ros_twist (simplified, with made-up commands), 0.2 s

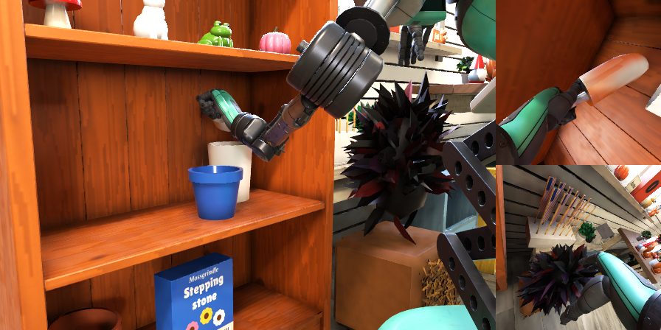R 505 77 769, 0 0 -100, 100 0 0, 96, tips 15 -12 123, 21 106 124, 4 106 125, -13 107 122, -28 104 102. L 406 606 634, 41 89 -20, -41 -1 -91, 0, tips 64 -96 79, 22 -37 60, 5 -41 66, -12 -42 60, -29 -45 51. Camera -580 473 660, 99 1 -15, 1 -100 -1

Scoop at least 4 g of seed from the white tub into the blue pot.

right_twist: {linear: {x: 0.000, y: 0.000, z: 0.000}, angular: {x: 0.00, y: 0.00, z: 0.00}}
right_gripper: {position: 0.096}
right_thumb: {thumb_x: 0.000, thumb_y: 0.000, thumb_z: 0.000}
right_index: {index_x: 0.000, index_y: 0.000, index_z: 0.000}
right_middle: {middle_x: 0.000, middle_y: 0.000, middle_z: 0.000}
right_ring: {ring_x: 0.000, ring_y: 0.000, ring_z: 0.000}
right_little: {little_x: 0.000, little_y: 0.000, little_z: 0.000}
left_twist: {linear: {x: 0.057, y: -0.013, z: -0.017}, angular: {x: 0.03, y: 0.69, z: -0.03}}
left_gripper: {position: 0.000}
left_thumb: {thumb_x: 0.000, thumb_y: 0.000, thumb_z: 0.000}
left_index: {index_x: 0.000, index_y: 0.000, index_z: 0.000}
left_middle: {middle_x: 0.000, middle_y: 0.000, middle_z: 0.000}
left_ring: {ring_x: 0.000, ring_y: 0.000, ring_z: 0.000}
left_little: {little_x: 0.000, little_y: 0.000, little_z: 0.000}
